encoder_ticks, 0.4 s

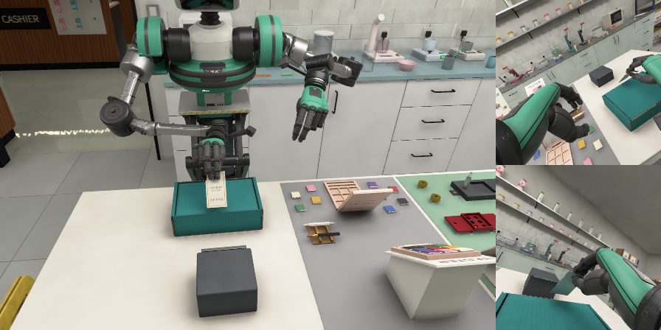R joints 57 22 -83 103 -40 -89 102, 567 -8 1008, 85 -3 -53, 50 -26 82, 0, tips 15 45 123, 24 54 125, 6 58 124, -10 43 56, -22 42 51. L joints 21 70 -8 129 62 -58 40, 479 220 1071, 21 -30 -93, -96 12 -26, 41, tips 15 -19 124, 23 -75 125, 6 -75 125, -10 -41 66, -21 -39 59. Torso joints 290. Base. Camera 1266 3 1485, -84 9 -54, 10 99 0
2691,2303,1106,3219,1592,1036,3209,0,15,45,123,24,54,125,6,58,124,-10,43,56,-22,42,51,2292,2841,1952,3520,2755,1385,2508,41,15,-19,124,23,-75,125,6,-75,125,-10,-41,66,-21,-39,59,290,0,0,2048

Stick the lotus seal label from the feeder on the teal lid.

2683,2313,1095,3254,1595,1011,3200,0,16,51,121,23,50,124,6,56,123,-10,42,56,-21,42,51,2293,2842,1953,3521,2756,1383,2508,41,15,-18,124,23,-75,125,6,-74,125,-10,-41,66,-21,-39,59,289,0,0,2048
